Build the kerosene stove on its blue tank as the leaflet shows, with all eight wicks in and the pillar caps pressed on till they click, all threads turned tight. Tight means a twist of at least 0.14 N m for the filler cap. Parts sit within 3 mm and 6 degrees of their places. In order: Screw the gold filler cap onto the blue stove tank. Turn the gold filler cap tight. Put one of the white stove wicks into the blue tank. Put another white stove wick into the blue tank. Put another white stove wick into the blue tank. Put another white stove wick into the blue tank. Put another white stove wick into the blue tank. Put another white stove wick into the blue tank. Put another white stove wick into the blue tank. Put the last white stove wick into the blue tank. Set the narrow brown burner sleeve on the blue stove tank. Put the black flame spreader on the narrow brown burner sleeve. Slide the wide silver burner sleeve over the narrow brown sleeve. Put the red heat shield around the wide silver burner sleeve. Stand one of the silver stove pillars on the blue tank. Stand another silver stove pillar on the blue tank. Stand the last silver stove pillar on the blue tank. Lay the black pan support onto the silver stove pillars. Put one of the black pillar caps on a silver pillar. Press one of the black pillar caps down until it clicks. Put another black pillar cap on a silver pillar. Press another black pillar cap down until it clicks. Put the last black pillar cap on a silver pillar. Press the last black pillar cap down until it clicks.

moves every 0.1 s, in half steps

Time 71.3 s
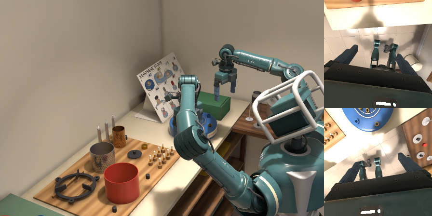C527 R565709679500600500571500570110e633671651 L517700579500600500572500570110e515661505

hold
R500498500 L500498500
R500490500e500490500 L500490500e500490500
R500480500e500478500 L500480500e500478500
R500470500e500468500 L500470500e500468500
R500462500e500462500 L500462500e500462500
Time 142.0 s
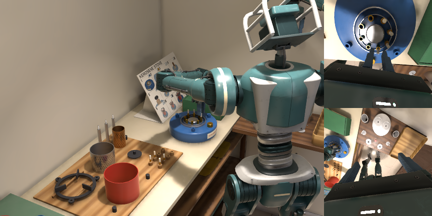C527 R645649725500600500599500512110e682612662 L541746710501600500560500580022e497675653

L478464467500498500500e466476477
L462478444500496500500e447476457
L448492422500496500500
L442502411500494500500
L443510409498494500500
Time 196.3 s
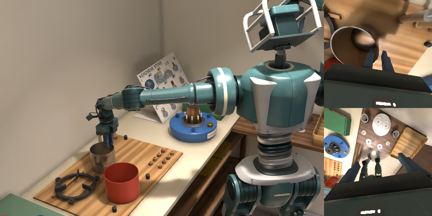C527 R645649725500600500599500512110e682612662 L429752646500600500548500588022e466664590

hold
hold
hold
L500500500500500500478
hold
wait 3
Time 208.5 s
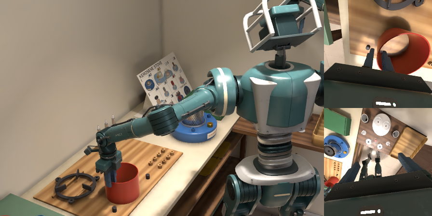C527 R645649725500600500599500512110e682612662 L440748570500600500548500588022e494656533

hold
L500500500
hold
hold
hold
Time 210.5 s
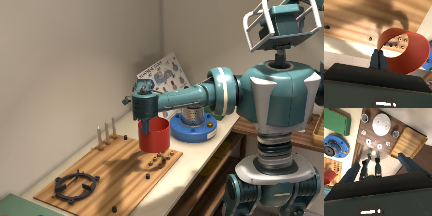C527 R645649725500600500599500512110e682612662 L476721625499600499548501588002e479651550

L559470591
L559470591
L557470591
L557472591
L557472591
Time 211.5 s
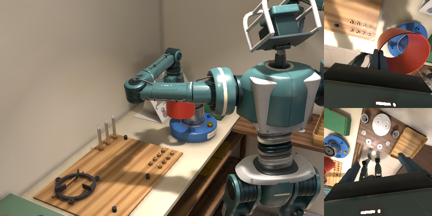C527 R645649725500600500599500512110e682612662 L507706673500600499548501588002e467664608

L559476591
L557480591
L556486587
L547498573502500500500
L529510547
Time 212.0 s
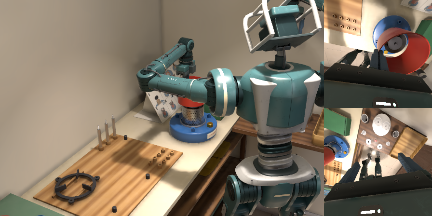C527 R645649725500600500599500512110e682612662 L521703695500600499548501588002e478664635

L515514525
L506510511
L503504505
hold
hold
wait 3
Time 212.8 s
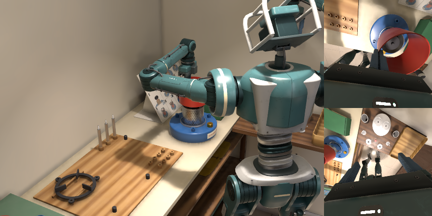C527 R645649725500600500599500512110e682612662 L523705697500600499548501588002e481665638

L500518500502500498500
L500538502505500497500
L498560502
L498574502502500498500
L500580500502500498500
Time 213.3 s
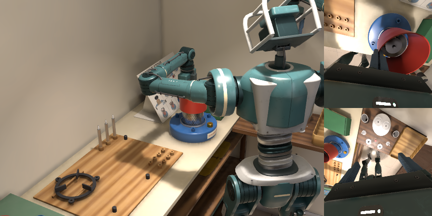C527 R645649725500600500599500512110e682612662 L523717698501600501548498588002e480670636

L500580500
L500570498e501522494
L500556500e502514498
L500540500
L502528500
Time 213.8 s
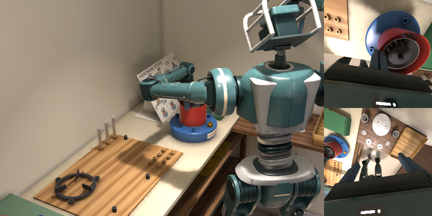C527 R645649725500600500599500512110e682612662 L523734698502600502548498588002e480676635

L500514500
hold
hold
hold
L500500500
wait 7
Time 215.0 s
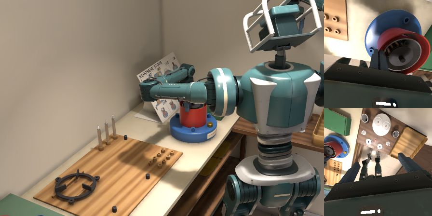C527 R645649725500600500599500512110e682612662 L523735698502600502548498588002e480677635

L500500500500500500510
L500500500500500500506
L500496500
L502480502
L496466501
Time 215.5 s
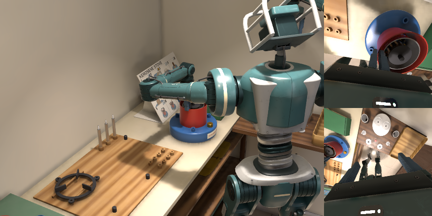C527 R645649725500600500599500512110e682612662 L523733698502600502548498588007e480676635

L476464499
L452472496502500502500
L421484496503500507500
L398494498504500511500
L388500498504500511500
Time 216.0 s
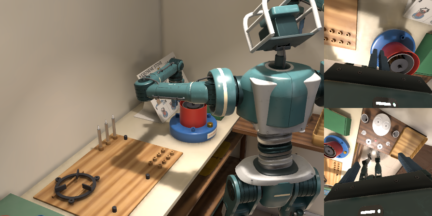C527 R645649725500600500599500512110e682612662 L504728697496600504548498588007e475673628

L386504498504500511500
L387508496506500511500
L387508496506500511500e484486466
L387508496504498511500
L386508498504498511500
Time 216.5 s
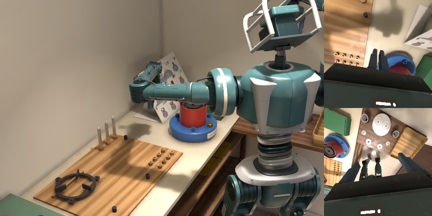C527 R645649725500600500599500512110e682612662 L473730697487599508548499588007e471670619

L386512498505500513500
L386510498505500513500
L386510498506500511500
L389510496506500511500
L391510496504500511500
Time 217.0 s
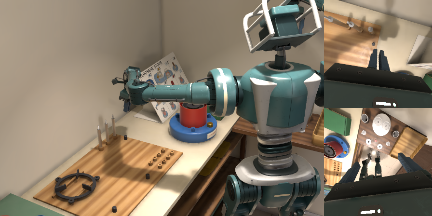C527 R645649725500600500599500512110e682612662 L443732696476596513548500588007e470671616

L400508498504500511500
L427506500
L453504499e505498515
L476502499e502492511
L487500502e503498505
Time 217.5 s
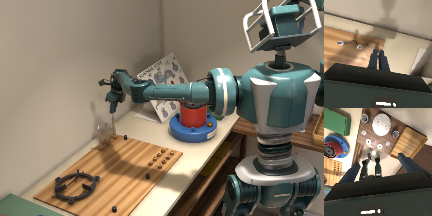C527 R645649725500600500599500512110e682612662 L428734696473595515548500588007e471671619

hold
hold
hold
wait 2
L500500500500500500527
hold
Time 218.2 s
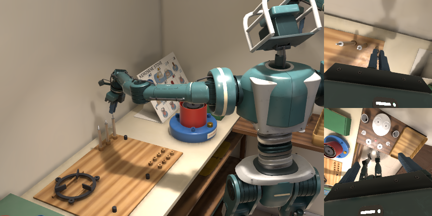C527 R645649725500600500599500512110e682612662 L428734696473595515548500588009e472671620

hold
hold
hold
hold
L500504500
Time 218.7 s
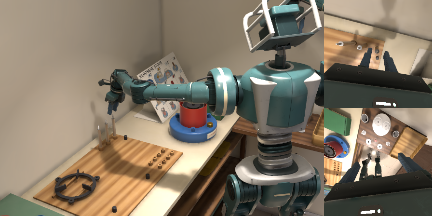C527 R645649725500600500599500512110e682612662 L428734696473595515548500588034e472671620

L500518500
L500534500
L500550500
L500558500
L500546500
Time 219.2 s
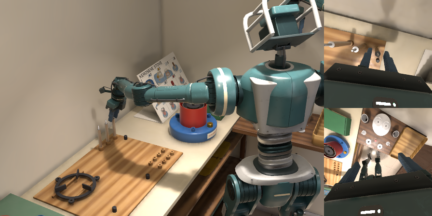C527 R645649725500600500599500512110e682612662 L428745696473595514548500588034e473675622

L500530500
L500516500
L500508502
hold
hold
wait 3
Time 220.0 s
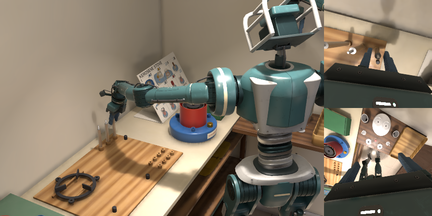C527 R645649725500600500599500512110e682612662 L428748697473595515548500588034e474677623

L500500500500500500466
hold
hold
hold
hold
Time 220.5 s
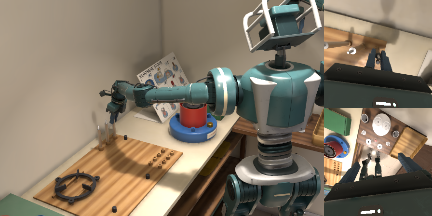C527 R645649725500600500599500512110e682612662 L428748697473595515548500588015e474677623

hold
L500496500
L500480498
L502462500
L514452503
L531448508500498500500
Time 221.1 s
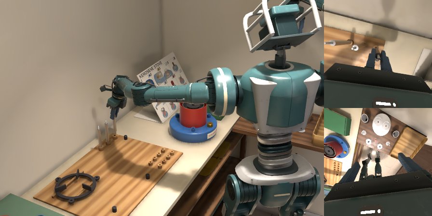C527 R645649725500600500599500512110e682612662 L430740697473595515548500588015e473675621

L558448514500492500500
L584448519500488500500e493476493
L598452522500484500500
L601454524500482498500
L605456525500482498500
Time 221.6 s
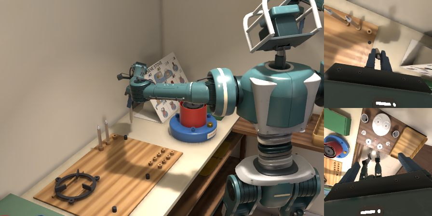C527 R645649725500600500599500512110e682612662 L450728701471595512537500593015e472670620

L605458525500484500500
L605460525500484500500
L605460525500482500500e521490547
L603460525500482500500e525488550
L606460523500482500500e531490557
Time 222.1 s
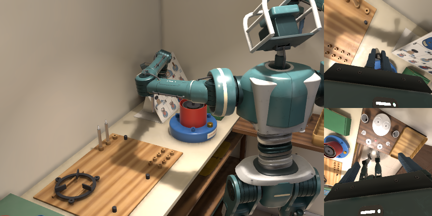C527 R645649725500600500599500512110e682612662 L481716708470595507521500598015e476668631

L606460523500484500500e537492560
L605460525500484500500e541488559
L605460525500482500500
L606460523500482498500e551474561
Re500506500 L606460523502484498500e556458558
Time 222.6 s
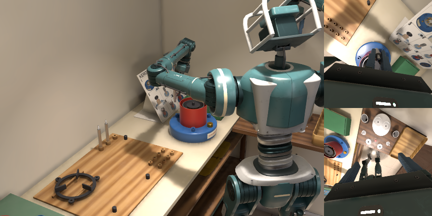C527 R645649725500600500599500512110e682612662 L509706714469595502505500600015e488664647

L605460525502484500500e564444558
L605466525500482500500e573438555
L606476523500482500500e576444548
L604492523502482500500e581460545
L598512522502484500500e580488540
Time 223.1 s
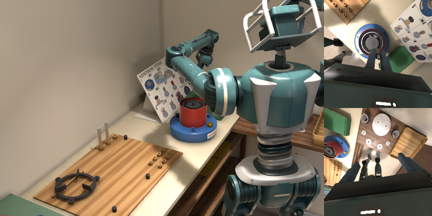C527 R645649725500600500599500512110e682612662 L538700720469595497488500599015e508650661

L586538521500490500500
L568564518500496498500
L547584511
L529590506
L514572503
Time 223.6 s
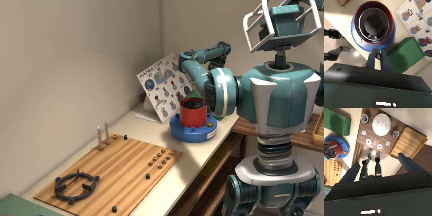C527 R645649725500600500599500512110e682612662 L552719723470595496485500599015e522659667

L506548501500500500500
L502526502
L500514500
hold
hold
hold
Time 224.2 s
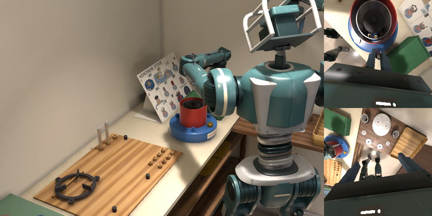C527 R645649725500600500599500512110e682612662 L552725723470595496485500599015e523663667

hold
hold
L500512500e502498500
L502526500
L502530500
L500528500
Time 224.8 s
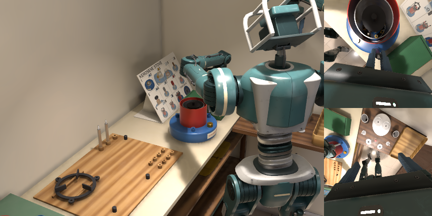C527 R645649725500600500599500512110e682612662 L552729723470595495485500599015e524665667

L500526500
L500526500
L500524500
L500520500
L500512500
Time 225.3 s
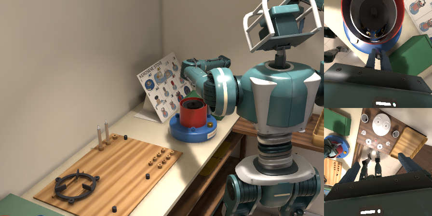C527 R645649725500600500599500512110e682612662 L552735723470595496485500599015e524668667

hold
L502500500
hold
L500500500500500500519
hold
hold
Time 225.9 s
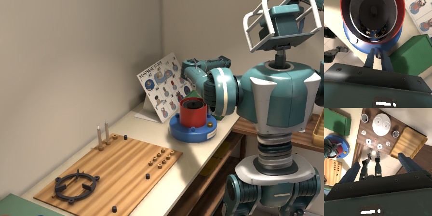C527 R645649725500600500599500512110e682612662 L552736723470595496485500599024e525669667

hold
hold
hold
L500498500
L500480500
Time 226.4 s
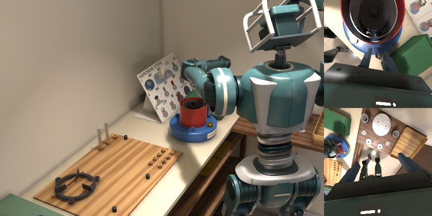C527 R645649725500600500599500512110e682612662 L552736723470595496485500599034e524669667

L498460500
L483446495
L464446489500502500500
L435458479500508500500e431468478
L412472472500514500500e415472465
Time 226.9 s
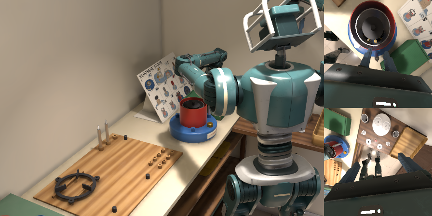C527 R645649725500600500599500512110e682612662 L545724721469595497488499599034e515662665

L398486467498516500500e411482456
L396496467498516500500
L396502467500514500500
L396506467500514502500
L398508467498516502500
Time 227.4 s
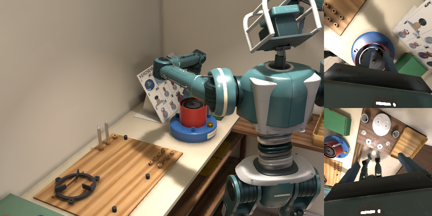C527 R645649725500600500599500512110e682612662 L517722713469595502502499600034e492660651

L396510467498516500500e439498437
L396510467500516500500e442496431
L396510467500516500500e450500435
L398510467498516500500e456504434
L398508467500516500500e460502433
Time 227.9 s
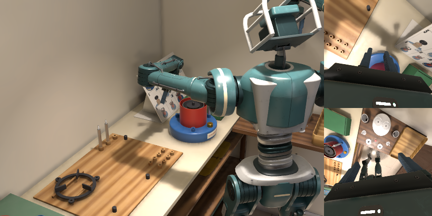C527 R645649725500600500599500512110e682612662 L489725704470595506517500598034e477660633

L396510467500516500500e466504436
L396510467500516500500e471506439
L396510467500516502500e476506444
L398510467500516502500e482504449
L398510467500516500500e485504454
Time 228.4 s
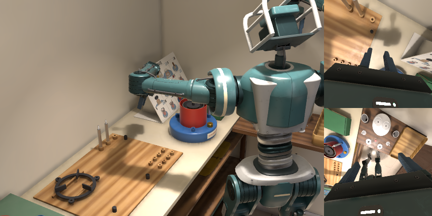C527 R645649725500600500599500512110e682612662 L462728696470595510532500595034e470661617

L398510467500514500500e488504459
L398510467500516500500e491504465
L398512467500516500500
L398516467500514500500
L404518469500512500500
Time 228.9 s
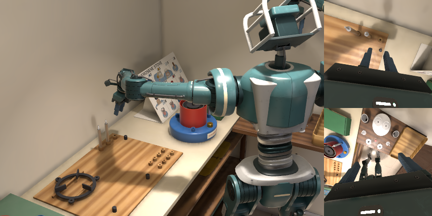C527 R645649725500600500599500512110e682612662 L434731687473595514545499589034e468663609

L418524473500508502500
L439532480500504502500
L467550489
L488564498
L498558500
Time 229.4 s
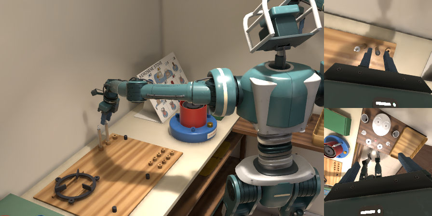C527 R645649725500600500599500512110e682612662 L420742683473595515548500588034e468667612

L500538500
L502522500
L502512500
hold
hold
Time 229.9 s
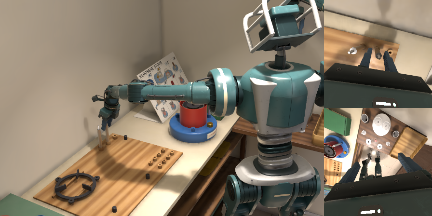C527 R645649725500600500599500512110e682612662 L420748683473595515548500588034e469669613

hold
hold
hold
L500500500500500500466
hold
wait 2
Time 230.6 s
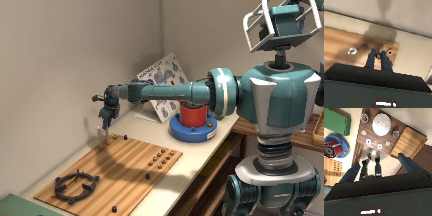C527 R645649725500600500599500512110e682612662 L420748683473595515548500588016e469669613

hold
hold
L500492500
L500476500
L504460501
L512454500e493476486
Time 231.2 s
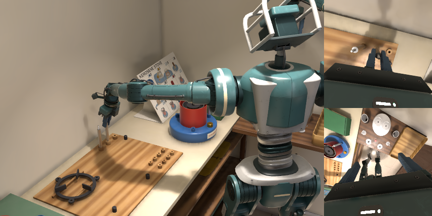C527 R645649725500600500599500512110e682612662 L421744683473595515548500588015e469667612

L534456503500506500500
L566460505500514500500
L591468506498518500500
L602474508498522500500
L604480509500524498500
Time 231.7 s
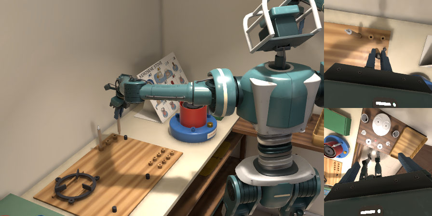C527 R645649725500600500599500512110e682613662 L439734684474595518559501581015e467663603

L607484507500524498500
L609486507500524498500
L609488507498524500500
L609490507498524500500
L608490509500524500500e499494514
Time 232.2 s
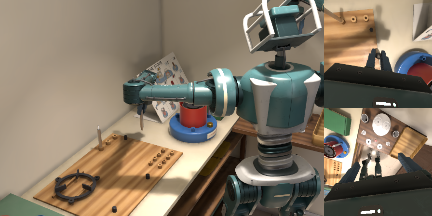C527 R645649725500600500599500512110e682613662 L468730686479595523575501566015e466663601

L608490509500524498500e502492521
L611490508500526498500e502494529
L609492507498526500500
L609490507500524500500
L607490507500524500500
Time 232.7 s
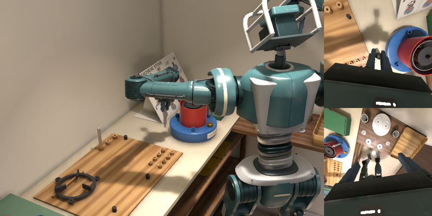C527 R645649725500600500599500512110e682612662 L497728688485595527588501547015e468662609

L609490507500524500500
L607490507500522500500e516494560
L603490506500520498500e522492564
L585492505498516498500e524492554
L560494504
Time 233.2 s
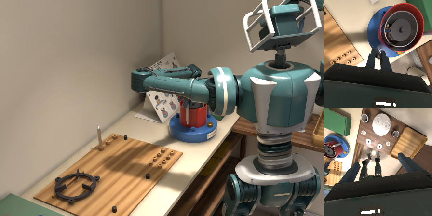C527 R645649725500600500599500512110e682612662 L524725689491595529596500529015e473660625

L534496503500502500500
L518498502
L508500502
L502500500
hold
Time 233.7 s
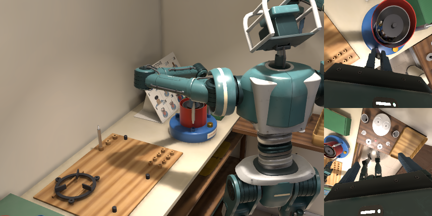C527 R645649725500600500599500512110e682612662 L529725689491595529596500528015e475660629

hold
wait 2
L500516500502500500500
L500534500
L500540500502500498500
L500536500
